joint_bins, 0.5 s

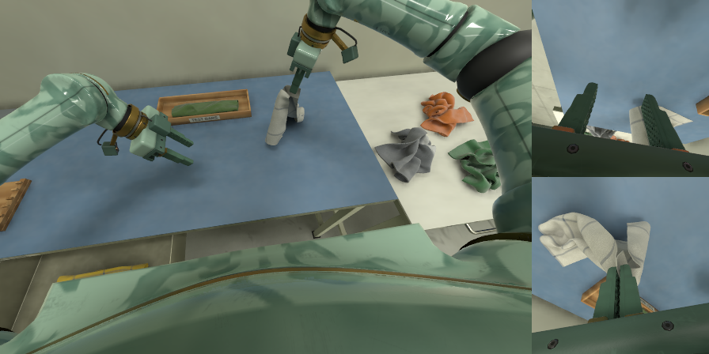R joints 90 35 -76 88 120 -107 26, 545 -156 1087, 11 17 -98, -87 50 -1, 2. L joints 63 54 -63 114 115 -86 -10, 426 154 1014, 2 -51 -86, 100 4 0, 52. Torso joints 381. Base. Camera 115 -10 1399, 47 -7 -88, -15 -99 0

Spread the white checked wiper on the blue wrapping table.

157 126 134 135 177 98 109 4 104 131 147 131 132 168 99 121 128 128 128 128
